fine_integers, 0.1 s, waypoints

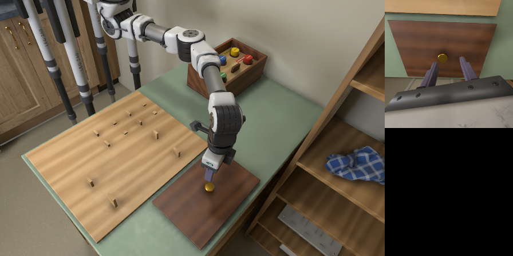R 878 -219 102, -1 0 -100, -19 98 0, 52. Base. Camera 1053 -613 770, -37 54 -76, 78 62 7
87822,-21860,10198,2944,-31212,-28,5190,0,0,0

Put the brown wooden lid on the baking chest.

89124,-23882,8248,2848,-31334,-5,5190,-18,7,1
